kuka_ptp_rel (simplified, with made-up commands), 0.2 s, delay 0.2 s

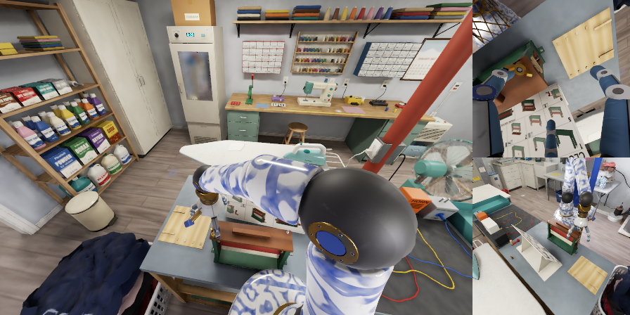R joints -33 10 17 117 -8 46 26, 337 301 1064, 13 8 -99, 86 49 15, 134, tips 0 -72 147, 66 38 147, -66 38 147. Torso joints 589. Base. Camera 25 162 1625, 77 11 -63, 14 -99 0

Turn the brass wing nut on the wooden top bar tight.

PTP_REL {A1 -0.38, A2 2.74, A3 -0.15, A4 -3.67, A5 -0.92, A6 1.08, A7 0.43}
GRIP(136.9)
